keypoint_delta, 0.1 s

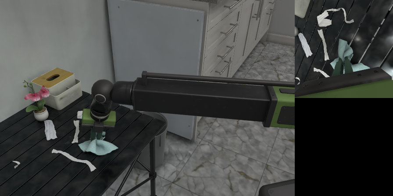R -210 689 748, -25 95 19, 96 23 14, 8. Camera 1208, -1 56 83, 100 2 0

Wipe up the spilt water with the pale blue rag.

R483500513504501501496499499
